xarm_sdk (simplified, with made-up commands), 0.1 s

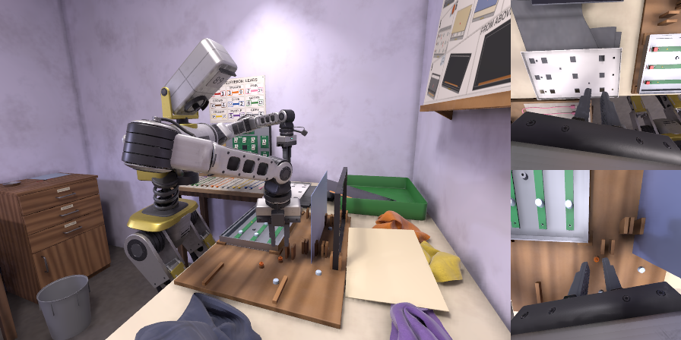R 426 -188 75, -1 18 -98, 99 16 2, 25. L 359 360 203, 0 0 -100, -36 -93 0, 18. Base. Camera 550 -805 401, -28 94 -20, 96 28 -4
right.set_servo_cartesian([426.2, -188.5, 74.7, 179.0, -10.2, 99.3])
right.set_gripper_position(191)
left.set_servo_cartesian([358.5, 360.1, 203.0, 180.0, 0.2, -21.0])
left.set_gripper_position(138)
base.move(0.0, 0.0, 0.0)

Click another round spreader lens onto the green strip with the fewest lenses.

right.set_servo_cartesian([465.5, -217.6, 62.3, 179.2, -14.1, 92.4])
left.set_servo_cartesian([358.6, 360.1, 203.0, 180.0, 0.3, -21.0])
